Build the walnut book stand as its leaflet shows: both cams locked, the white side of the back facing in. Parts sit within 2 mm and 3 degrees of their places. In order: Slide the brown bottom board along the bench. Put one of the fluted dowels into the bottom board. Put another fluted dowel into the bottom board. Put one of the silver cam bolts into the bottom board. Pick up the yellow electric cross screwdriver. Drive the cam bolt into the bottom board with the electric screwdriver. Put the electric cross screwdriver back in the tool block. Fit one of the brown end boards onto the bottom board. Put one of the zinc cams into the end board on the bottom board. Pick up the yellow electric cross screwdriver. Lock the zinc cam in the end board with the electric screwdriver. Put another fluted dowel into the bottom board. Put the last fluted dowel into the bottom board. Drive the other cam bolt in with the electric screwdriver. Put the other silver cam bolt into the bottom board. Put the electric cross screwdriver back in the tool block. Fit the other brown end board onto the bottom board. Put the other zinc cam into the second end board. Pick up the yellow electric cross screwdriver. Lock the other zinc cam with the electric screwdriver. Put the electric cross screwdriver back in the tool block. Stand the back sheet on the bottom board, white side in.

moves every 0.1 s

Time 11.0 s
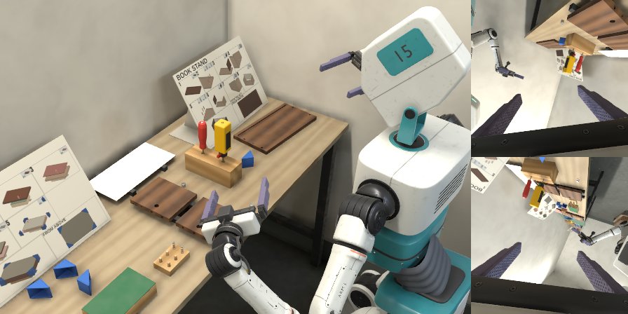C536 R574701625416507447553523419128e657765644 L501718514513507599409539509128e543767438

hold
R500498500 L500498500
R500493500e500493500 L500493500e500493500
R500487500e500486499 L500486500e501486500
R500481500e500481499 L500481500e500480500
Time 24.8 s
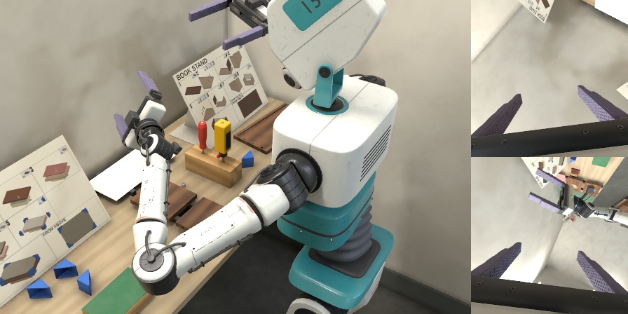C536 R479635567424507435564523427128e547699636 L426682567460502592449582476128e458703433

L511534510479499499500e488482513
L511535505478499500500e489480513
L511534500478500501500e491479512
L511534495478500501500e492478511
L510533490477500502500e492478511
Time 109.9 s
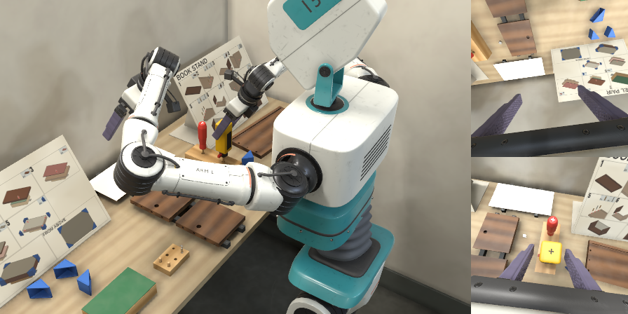C536 R487737609457586527554501584070e567674646 L424693549452582531445500416128e451659456

R513462491e505477497
R510459493
R506455496
R502456499
R500473500
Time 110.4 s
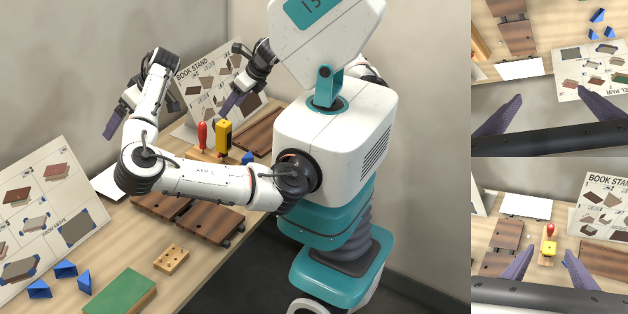C536 R492714606457586527555501584070e570663645 L424693549452582531445500416128e451659456

R499491500
hold
hold
B500500501
B500500506
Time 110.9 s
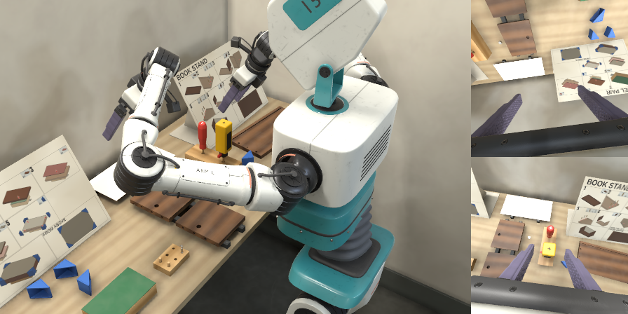C536 R491712606457586527554501584070e569662644 L424693548452582531446500416128e451659455

B500500516
B499500527
L499500498 B499500538
R500500499 B499500548
R499500499 B499500557
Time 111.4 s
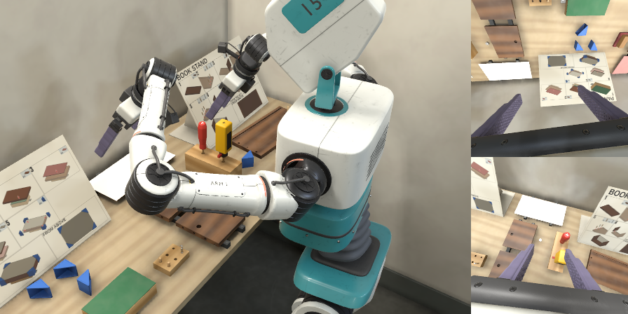C536 R480712595454586521542501591070e555662643 L421693528448582524458500409128e459659442

B499500565
L500500499 B499500570
B498500574
B498500576
B498500577
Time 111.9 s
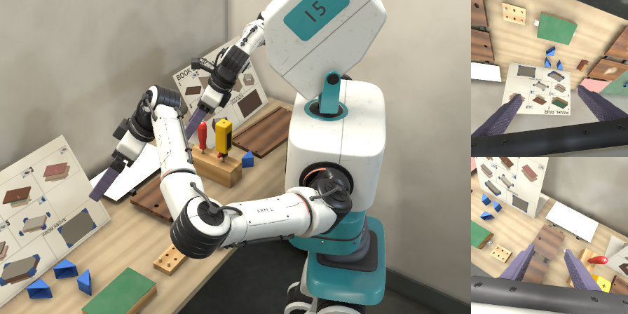C536 R462712567450586508516500599070e521662635 L424693487443582509484500401128e484659415

B499500576
B499500573
B498500569
B498500563
B499500555
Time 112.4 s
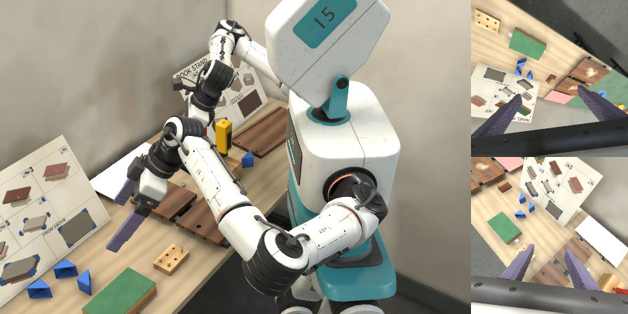C536 R453712538450586494490500599070e491662618 L437693450443582494510500401128e514659396

L500500501 B499499545
B499500536
B500500525
L500500501 B500500514
R500500502 B498500501
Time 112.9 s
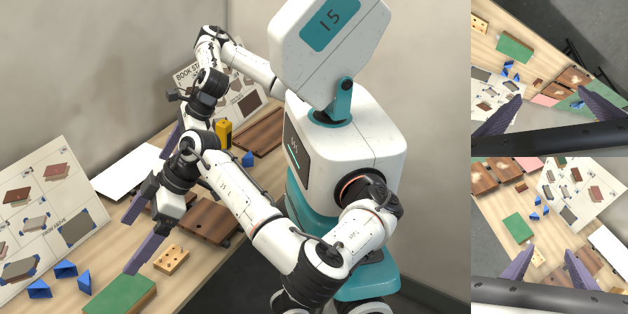C536 R451712526450586489479500598070e479662608 L444694438444582489520500402128e529659391

R500500502 L499500502 B491500487
L500499501 B480500471
R502499501 B469501457
L502498502 B461502445
R502499501 B455503436
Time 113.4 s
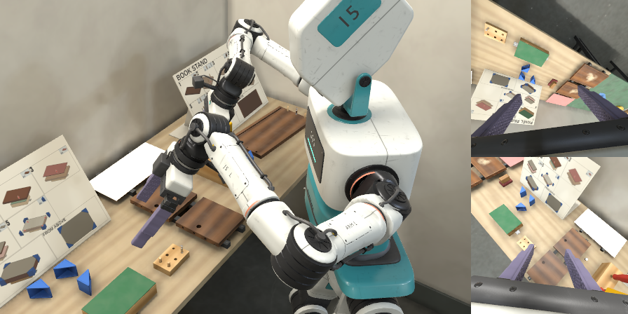C536 R469712546449586497494501600070e504662620 L449693460443582497505500400128e526659399

B452503431
B451503431
R500500500 L500500500500501500500 B453503434
B459503441
B466502451
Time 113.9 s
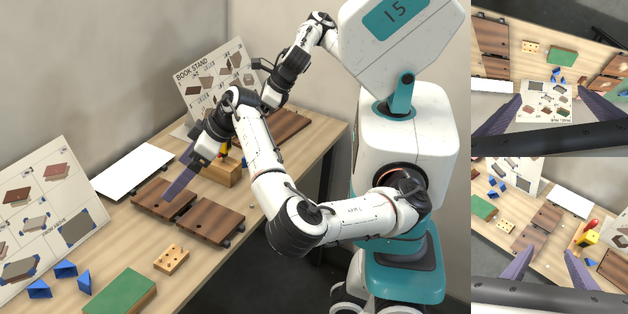C536 R505712571450586509519501598070e559662635 L464693493444582511480500402128e524659415

L499501499 B475501464
B486500479
L499500499
R497501499 L497501498
hold
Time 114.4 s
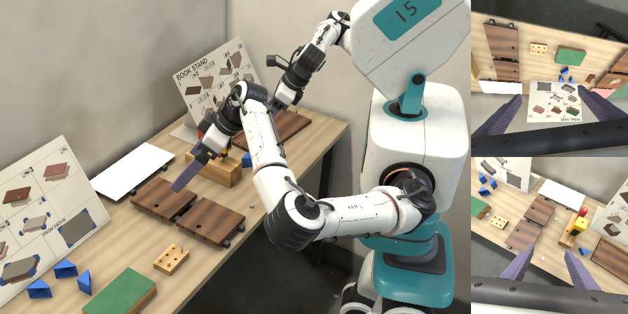C536 R512712575451586512524501597070e574662637 L467694499445582514475500403128e524659420

hold
hold
hold
hold
hold
hold
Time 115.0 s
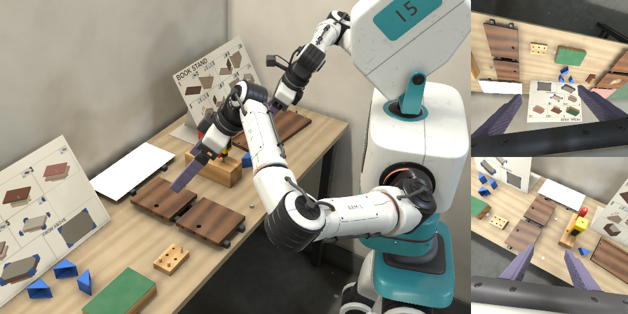C536 R513712575451586512524500597070e574662637 L468693499445582514475500403128e524659420

L503516514509494502500
L506532528517488504500
L508539533520486505500
L509538534521486505500
L510538533523487503500
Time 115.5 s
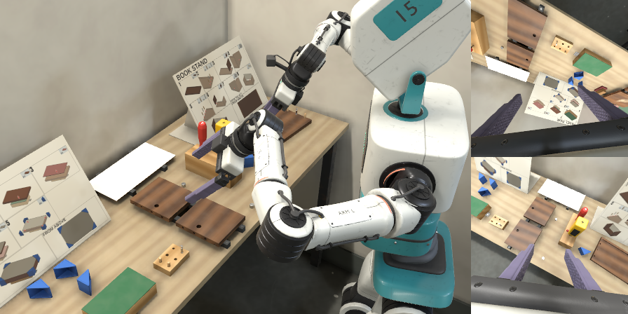C536 R513712575451586512524501597070e574662637 L471711514434571526496530405128e520667421

L511537531524488502500
L514538528524489501500
L518538525524490501500
L521538521524490501500
L523537516524490501500
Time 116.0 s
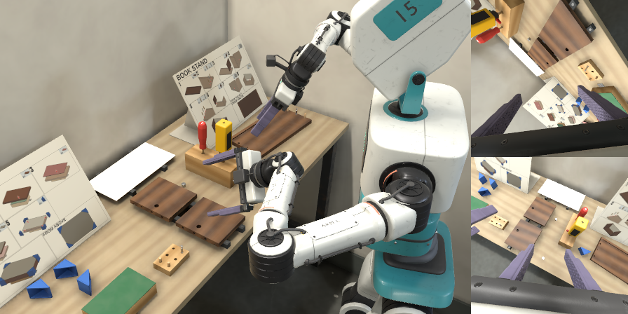C536 R513712575451586512524501597070e574662637 L481732528426554540512569429128e516688427

L525536512524491501500
L527534509524492500500e509550505
L529534507524494499500e514548503
L530534507524495499500e519548501
L529534506525495499500e523547501
